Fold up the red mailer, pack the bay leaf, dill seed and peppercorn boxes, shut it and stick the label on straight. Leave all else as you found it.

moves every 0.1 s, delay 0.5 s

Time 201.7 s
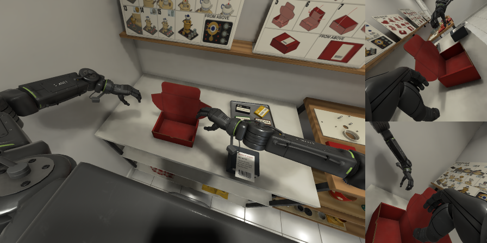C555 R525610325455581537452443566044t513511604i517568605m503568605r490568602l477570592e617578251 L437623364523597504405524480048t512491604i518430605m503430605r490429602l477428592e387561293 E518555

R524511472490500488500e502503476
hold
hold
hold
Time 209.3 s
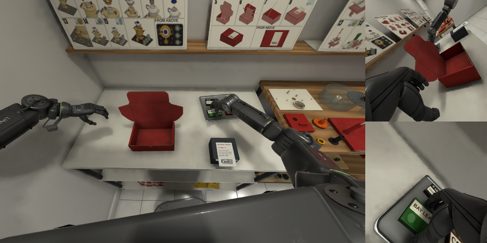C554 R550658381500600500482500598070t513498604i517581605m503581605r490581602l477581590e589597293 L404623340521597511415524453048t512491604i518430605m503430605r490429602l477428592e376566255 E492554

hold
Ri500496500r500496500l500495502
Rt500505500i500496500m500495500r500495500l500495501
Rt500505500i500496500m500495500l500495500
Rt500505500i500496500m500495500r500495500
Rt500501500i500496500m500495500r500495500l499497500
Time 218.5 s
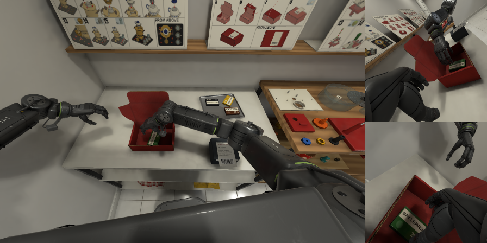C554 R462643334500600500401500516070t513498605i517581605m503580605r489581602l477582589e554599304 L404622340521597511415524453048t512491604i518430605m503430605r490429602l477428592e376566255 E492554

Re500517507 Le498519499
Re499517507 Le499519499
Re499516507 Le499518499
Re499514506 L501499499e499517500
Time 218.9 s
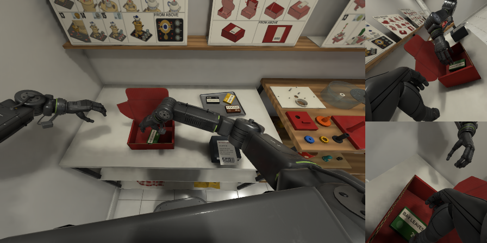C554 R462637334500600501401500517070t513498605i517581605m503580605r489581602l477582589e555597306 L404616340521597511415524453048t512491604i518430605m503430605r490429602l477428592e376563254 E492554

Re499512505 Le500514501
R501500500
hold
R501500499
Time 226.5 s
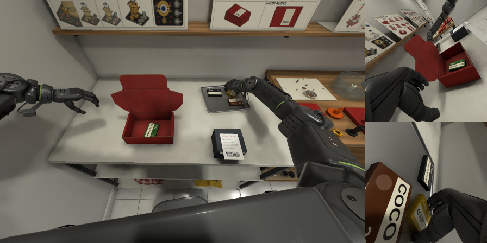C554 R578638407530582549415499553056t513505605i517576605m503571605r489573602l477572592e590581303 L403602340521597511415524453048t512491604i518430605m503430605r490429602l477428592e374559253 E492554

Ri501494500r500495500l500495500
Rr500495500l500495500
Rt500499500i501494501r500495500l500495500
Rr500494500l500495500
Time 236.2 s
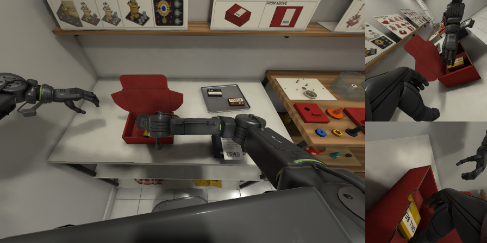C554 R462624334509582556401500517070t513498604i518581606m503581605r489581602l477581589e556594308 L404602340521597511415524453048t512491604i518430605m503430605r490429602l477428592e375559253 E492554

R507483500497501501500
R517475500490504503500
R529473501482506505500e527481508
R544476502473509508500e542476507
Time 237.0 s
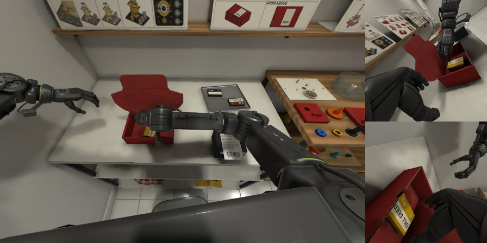C554 R466618334509586549402499519070t512498604i518581606m503581605r489581602l477581589e559591310 L404602340521597511415524453048t512491604i518430605m503430605r490429602l477428592e375559253 E492554

R581494506482517506500
R586496508490518504500
R589498508495519502500
R590499509498519500500
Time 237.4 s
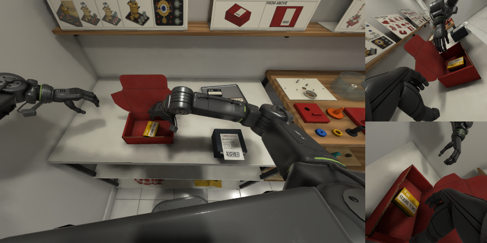C554 R483613334504599517405498532070t512498604i518581606m503581605r489581602l477581589e576585309 L404602340521597511415524453048t512491604i518430605m503430605r490429602l477428592e375559253 E492554

R591499509499519499500
R591499509499519499500
R590499509499519499500
R584499514500519499500
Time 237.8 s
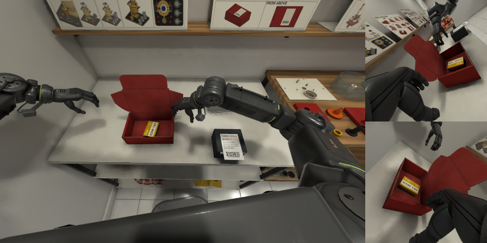C554 R507612336499600501413499549070t512498604i518581606m503581605r489581602l477581589e597582298 L404602340521597511415524453048t512491604i518430605m503430605r490429602l477428592e374559253 E492554

R575499521500520499500
R555501537500522500500
R534503554500524500500
R514506570500526500500
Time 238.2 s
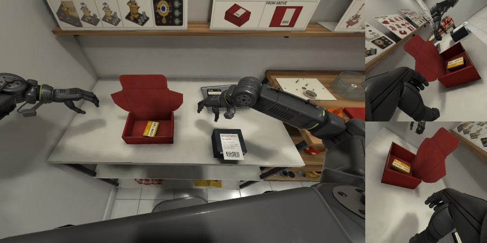C554 R534612339499600500424499566070t512498604i518581606m503581605r489581602l477581589e615573282 L403602340521597511415524453048t512491604i518430605m503430605r490429602l477428592e374559253 E492554

R500507580500528499500
R492508585500529499500
R488508587501529499500
R487508587501529499500
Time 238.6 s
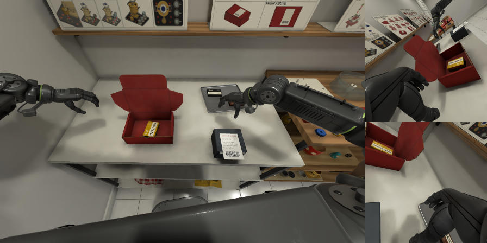C554 R554612349499600500441500581070t512498604i518581606m503581605r489581602l477581589e619568276 L403602340521597511415524453048t512491604i518430605m503430605r490429602l477428592e374559253 E492554

R487510585501528499500e428506557
R488516576501525499500
R489523563502521498500
R492528542502515498500
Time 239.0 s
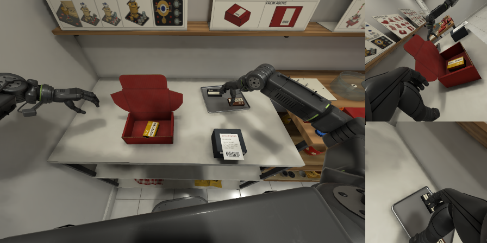C554 R554615374499600499467501594070t512498604i518581606m503581605r489581602l477581589e606577291 L403602340521597511415524453048t512491604i518430605m503430605r490429602l477428592e374559253 E492554

R495528524
R497520510
hold
hold
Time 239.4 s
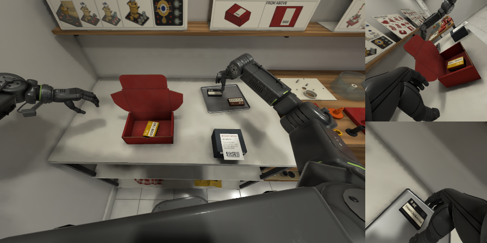C554 R551619398498600498493502600070t512498604i518581606m503581605r489581602l477581589e586578307 L403602340521597511415524453048t512491604i518430605m503430605r490429602l477428592e374559252 E492554

hold
hold
R500500499
R500502499
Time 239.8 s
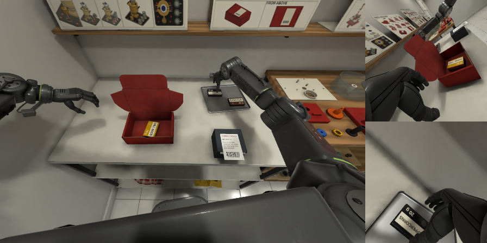C554 R550626404499600499501501600070t512498604i518581606m503581605r489581602l477581589e577580310 L404602339521597511415524453048t512491604i518430605m503430605r490429602l477428592e374559252 E492554

R501511499
R501522499500501500500
R501527499
R500526499
R501520499
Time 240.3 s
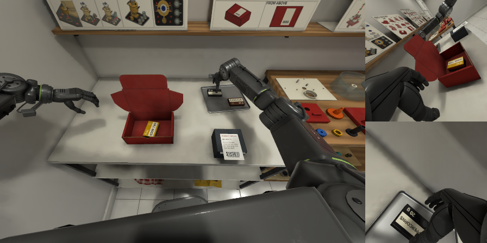C554 R550627404500600500501500600070t512498604i518581606m503581605r489581602l477581589e577580310 L403602339521597511415524453048t512491604i518430605m503430605r490429602l477428592e374559252 E492554

R500515498
hold
hold
R501501499
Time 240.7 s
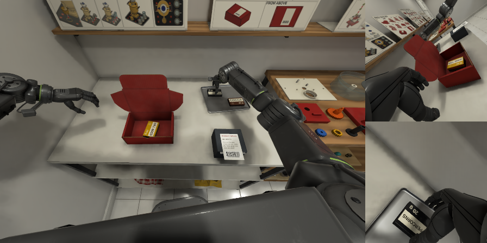C554 R550633405500600500502500600070t512498604i518581606m503581605r489581602l477581589e574582310 L403602340521597511415524453048t512491604i518430605m503430605r490429602l477428592e374559252 E492554

hold
hold
hold
hold
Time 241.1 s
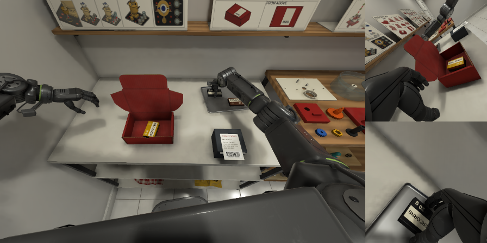C554 R550638404500600500502500600070t512498604i518581606m503581605r489581602l477581589e573584310 L404602339521597511415524453048t512491604i518430605m503430605r490429602l477428592e374559252 E492554

hold
hold
R500499498
hold
hold
R501499498
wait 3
Rt500505500i500496500m500494500r500496500l500496502
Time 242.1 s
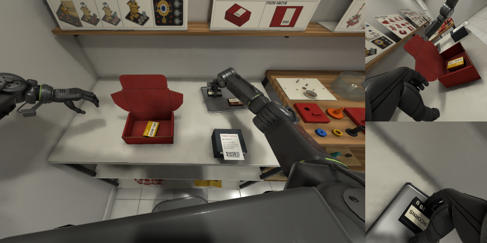C554 R550638404500600500502500600070t512498604i518581606m503581605r489581602l477581589e573584310 L404602339521597511415524453048t512491604i518430605m503430605r490429602l477428592e374559252 E492554

hold
Rt500505500i500496500r500496500l500496502
Rt500505500i500496500m500495500r500496500l500496501
Rt500505500i500496500m500495500r500496500l500496501
Rt500505500i500496500m500495500r500496500l500495500
Rt500505500i500496500m500495500r500496500l499498499
Rt500499500i500496500m500501500r500496500l499500499
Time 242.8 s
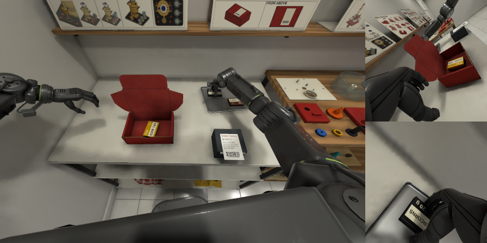C554 R550638404500600500502500600062t513502604i518577606m504576605r489578602l477578591e573584310 L404602339521597511415524453048t512491604i518430605m503430605r490429602l477428592e374559252 E492554

Rt500499500i500496500m500501500r500495500
Rt500505500i500499500m500499500r500495500l500499499
Rt500514500i500497500m500496500
Rt501522498i500494499m500494499r500499500
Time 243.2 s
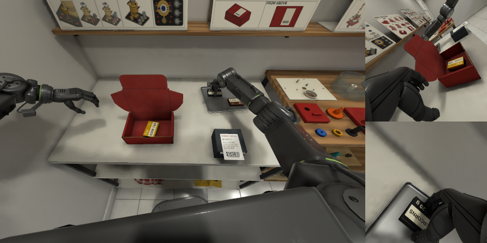C554 R550638404500600500502500600054t513506604i518573606m504572605r489574602l478570593e573584310 L404602339521597511415524453048t512491604i518430605m503430605r490429602l477428592e374559252 E492554

R501498499i499492500r500498499
R501496499i499491499m500494499l500499500
R501488499
R500475499i500490499
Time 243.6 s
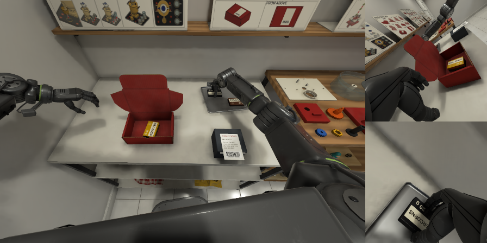C554 R550638404500600500502500600054t513505604i518571606m503572605r489570603l477569592e573584310 L404602339521597511415524453048t512491604i518430605m503430605r490429602l477428592e374559252 E492554

R501461495500498500500t499518498
R502450487500496500500
R504450471500491500500e541488487
R507458451500485501500e557492474
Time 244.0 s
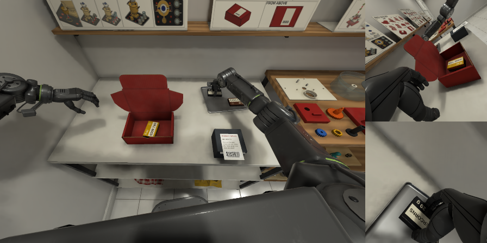C554 R550637404500600500502500600051t514508605i517571605m503571605r489571602l477568591e574584310 L404602339521597511415524453048t512491604i518430605m503430605r490429602l477428592e374559252 E492554

R509469433500479501500e567494462
R511479419499475501500e569493453
R511485411499472500500
R511488408498471500500
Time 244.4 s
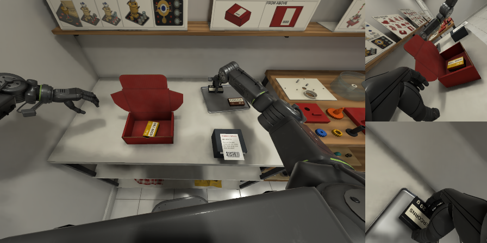C554 R550626403500600500500500600050t513508605i517571605m503571605r489571602l477568591e581580309 L404602339521597511415524453048t512491604i518430605m503430605r490429602l477428592e375559252 E492554

R510489407498470500500
R509489408498470500500
R499490415498471500500
R484492427498473500500
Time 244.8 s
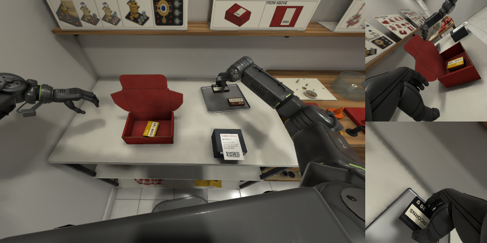C554 R552616384500600502479498598050t513508605i517571605m503571605r489571602l477568591e601578296 L403602339521597511415524453048t512491604i518430605m503430605r490429602l477428592e374559252 E492554

R462495445498475501500
R441498463498477501500t498519498r501497500
R425500476498479501500e471529537
R415500484499480500500e458535549
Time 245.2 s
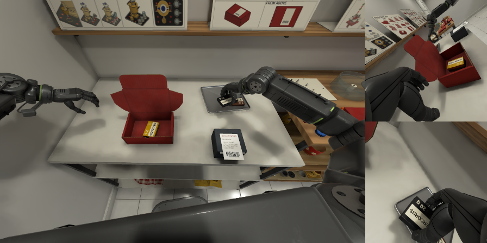C554 R555613357500600502451499587050t513508605i517571605m503571605r489571602l477568591e618570278 L403602340521597511415524453048t512491604i518430605m503430605r490429602l477428592e374559253 E492554

R411500486500480500500e449534553
R409500487500480500500
R409500487500481501500
R409500488500481501500t501519498
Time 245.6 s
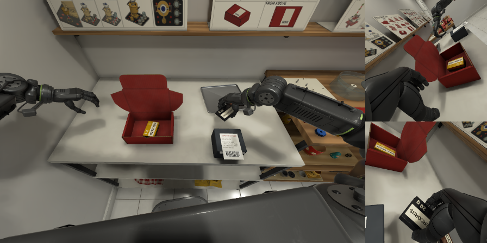C554 R544612341500600501430500571050t512508605i517571605m503571605r489571602l477568591e617572279 L403602340521597511415524453048t512491604i518430605m503430605r490429602l477428592e374559253 E492554

R409501489501481501500
R409503491501480501500
R411505493501480501500
R413507495500480501500
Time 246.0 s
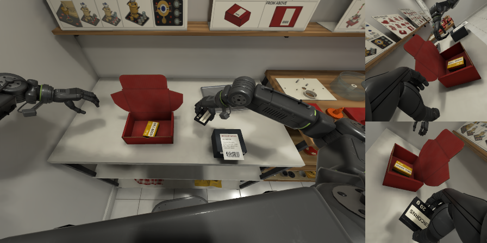C554 R517612337500600500417500555051t511508605i518571605m503571605r490571602l477568591e601582295 L403602340521597511415524453048t512491604i518430605m503430605r490429602l477428592e374559253 E492554

R423507497501483501500
R438506498501486501500
R458504498501491501500
hold
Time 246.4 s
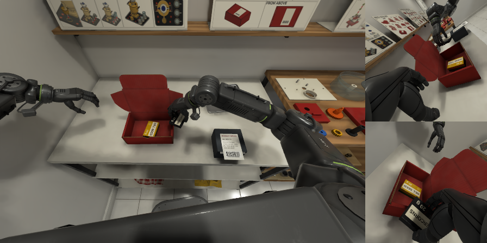C554 R489613334500600500407500537051t512508605i518571605m503571605r490571602l477568591e577587307 L404602340521597511415524453048t512491604i518430605m503430605r490429602l477428592e375559253 E492554

R491501499
Rt502519498r500497500
hold
hold
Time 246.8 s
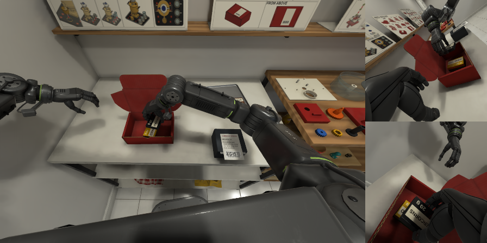C554 R466615334500600500402501520051t512508605i518571605m503571605r490571602l477568591e558587312 L404602340521597511415524453048t512491604i518430605m503430605r490429602l477428592e375559253 E492554

hold
hold
R502499500
hold
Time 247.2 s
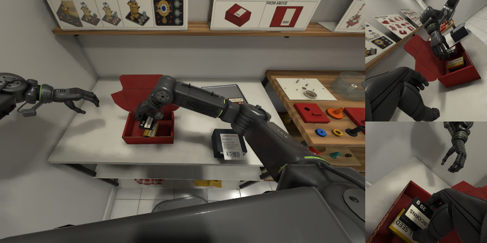C554 R462616333500600500401500517051t512508605i518571605m503571605r489571602l477568591e555587312 L404602340521597511415524453048t512491604i518430605m503430605r490429602l477428592e375559253 E492554

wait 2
R501500500
R501500500500499500500e500496501
Re500494500 Le501497502
R501500499e500492499 L501500499e501494503
Rt499519497e500492497 Le502491503
Re500490496 Le502489504
Re500488495 Le502486504
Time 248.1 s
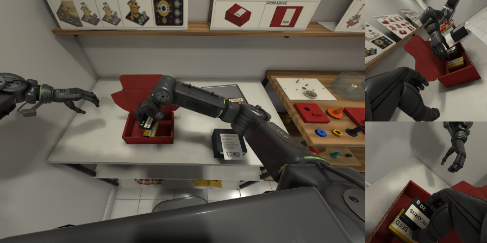C554 R462616334500600500401500517051t513508605i518571605m503571605r489571602l477568591e556587312 L404602340521597511415524453048t512491604i518430605m503430605r490429602l477428592e375559253 E492554

Re500486494 Le503484505
Re499484493 Le503482505
Re499483493 Le503482506
Re499483493 Le504482506
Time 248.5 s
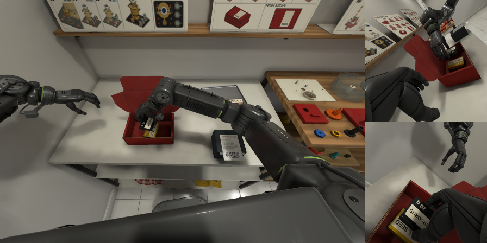C554 R462619334500600500401500516050t513508605i518571605m503571605r489571602l477568591e556587311 L404605340521597511415524453048t512491604i518430605m503430605r490429602l477428592e375559253 E492554

Re498483493 Le504483506
Re498483493 Le504483506
Re498484494 L502499499e504485506
Re498485495 Le504486506
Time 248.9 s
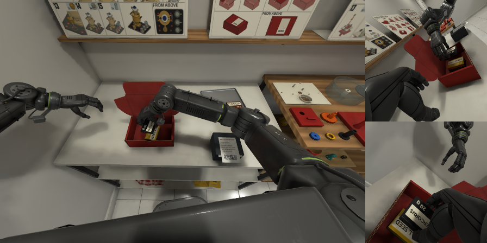C554 R462626334500600500401500516050t512508604i518571605m503571605r489571602l477568591e556590309 L404613340521597511415524453048t512491604i518430605m503430605r490429602l477428592e376561254 E492554

R501499499e498488495 L502498499e504489505
R501498499e498490496 Le503491504
Re498493497 L501498499
hold
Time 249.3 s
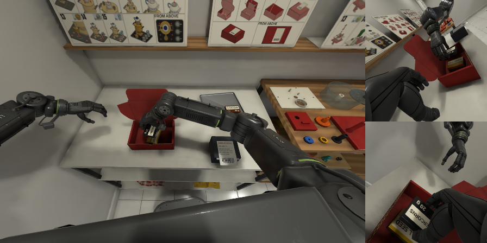C554 R462635334500600500401500516050t512508604i518571605m503571605r489571602l477568591e556594307 L404622340522597511415524453048t512491604i518430605m503430605r490429602l477428592e377565255 E492554

hold
hold
hold
R501506499 L501502506500499500500t500504500i500496500m500496500r500497500l500496500
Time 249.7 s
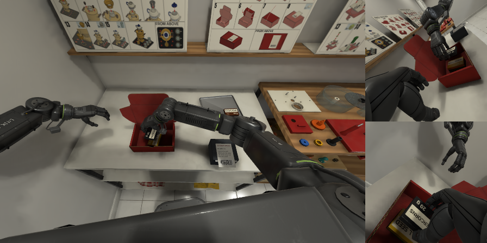C554 R462641334500600500401500516050t512508604i518571605m503571605r489571602l477568591e555596306 L404627340521597511415524453048t512491604i518430605m503430605r490429602l477428592e377567256 E492554

R501514499 L501506514501498500500t500509500i500491500m500491500r500491500l500492498
R501526499501501500500 L501512527501497500500t500514500i500486500m500486500r500486500l500488496
R501534500 L502517537501496499500t501516499i500487500m501484500r500486500l501491496
R501533500 L502517537501496499500
R501529499 L502515531501496500500i500494499r500494500l499494497
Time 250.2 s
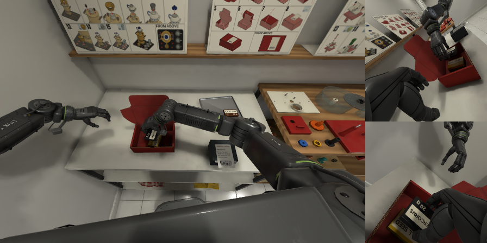C554 R462642334500600500401500516050t512508604i518571605m503571605r489571602l477568591e555597306 L404628340521597511415524453048t512491604i518430605m503430605r490429602l477428592e378568256 E492554

R501521499 L502509519m500498500l499496498
R501516498 Lr500498500
R501510498
R501507499
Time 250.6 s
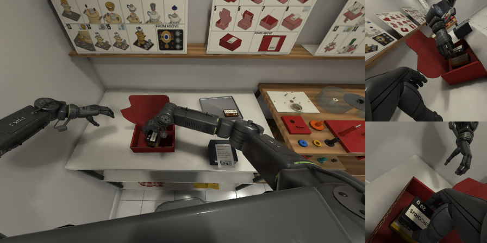C554 R462650334500600500401500517050t512508604i518571605m503571605r489571602l477568591e554600303 L404632348522597512417525451080t513507604i518414605m503414605r490415602l477417588e383572266 E492554

R501504499500500500500
Rt501519498i501491500
hold
hold
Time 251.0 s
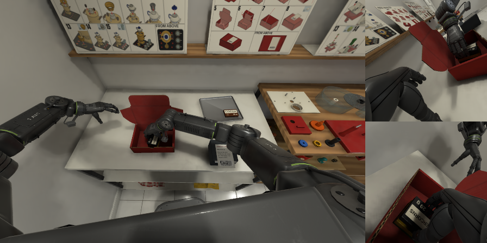C554 R462657334500600500401500517050t512508604i518571605m503571605r489571602l477568591e553602301 L404635354522597513418525448080t513510603i518411604m504410605r490410602l476412586e387574270 E492554

L505499499
L511499497
L520499495
L528499494
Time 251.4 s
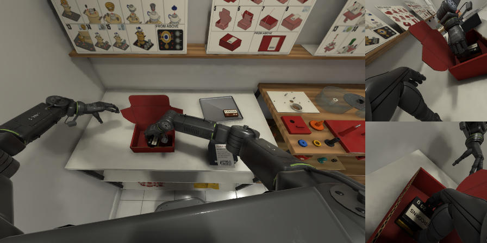C554 R462658334500600501401500517050t512508604i518571605m503571605r489571602l477568591e552603302 L404635355521597514418525448080t513510603i518411604m504410605r490410602l476412586e387575271 E492554

L528498494
L524498494
L516498492
L509498487
L505498481500500499500
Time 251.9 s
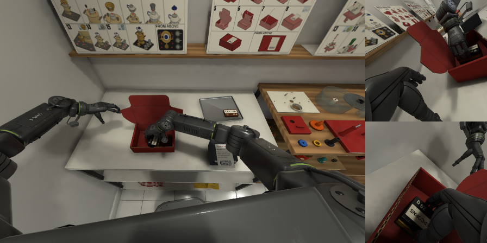C554 R462658334500600501401500517050t512508604i518571605m503571605r489571602l477568591e552603302 L408636354521597514418525448080t513510603i518411604m504410605r490410602l476412586e385574269 E492554

L505497476
L508497471
L512497467500500500500
L519498467i501497499
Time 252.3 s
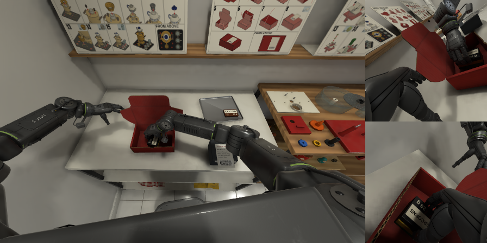C554 R462658334500600501401500517050t512507604i518571605m503571605r489571602l477568591e552603302 L414635352521597514418525448080t513510603i517412604m504410605r490410602l476412586e384573266 E492554

L524499470
L527499477i502497499
L528499484
L526498491i503496499
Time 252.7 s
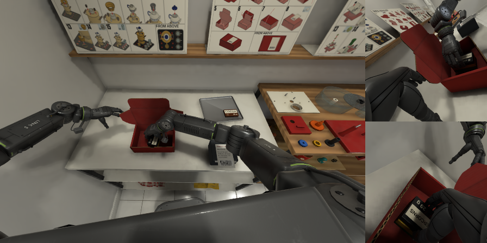C554 R462658334500600500401500517050t513507604i518570605m503571605r489571602l477568591e553603302 L415635344522597514419526448080t513510603i517413605m504410605r490410602l476412586e380572259 E492554

Rt502519498i499491500 L524497496
L517497499i503496499
L509498500
L495498502
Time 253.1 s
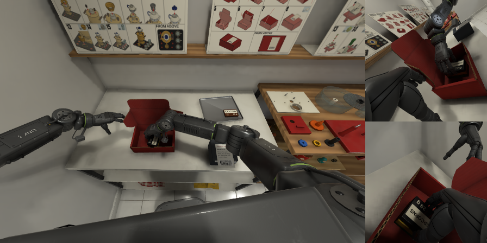C554 R462658334500600501401500517050t512507604i518571605m503571605r489571602l477568591e552603302 L422635336521597514419525447080t513510603i516412605m504410605r490410602l476412586e377570254 E492554

L483498504i502497499
L473499509
L470500514
L474500515i500499500
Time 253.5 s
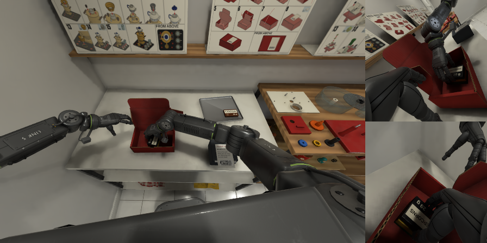C554 R462658334500600501401500517050t513507604i518571606m503571605r489571602l477568591e552603302 L428634336521597514419526448080t513510603i518411604m504410605r490410602l476412586e377569255 E492554

L480500512i499500500
L482500511i498501500
L482500511i498502501
L483500511
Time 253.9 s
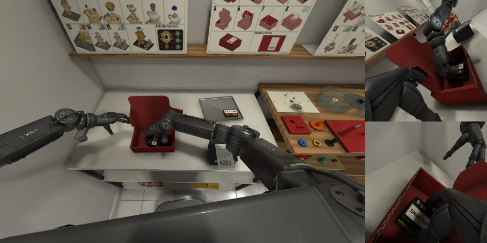C554 R462658334500600501401500517050t513507604i518571606m503571605r489571602l477568591e552603302 L421634338522597514419526448080t513510603i520409604m504410605r490410602l476412586e377570255 E492554

L486500509
hold
hold
hold
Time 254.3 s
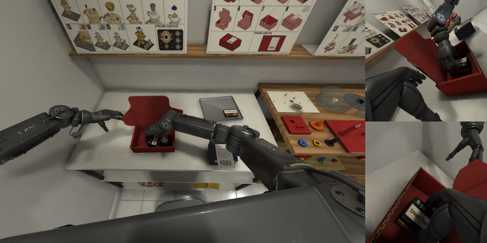C554 R462658334500600501401500517050t513507604i518571606m503571605r489571602l477568591e552603302 L415634342522597514419526448080t513510603i518410604m504410605r490410602l476412586e379571258 E492554

hold
hold
R501499499500500500500
hold
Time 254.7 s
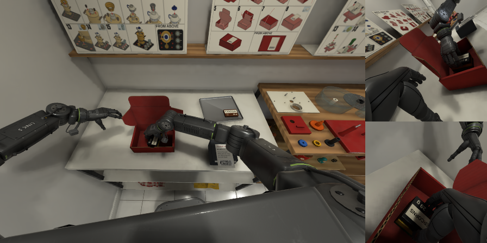C554 R462658334500600501401500517050t513507604i518571606m503571605r489571602l477568591e552603302 L411634344522597514419526448080t513510603i518411604m504410605r490410602l476412586e380572259 E492554

hold
hold
R501499499
hold
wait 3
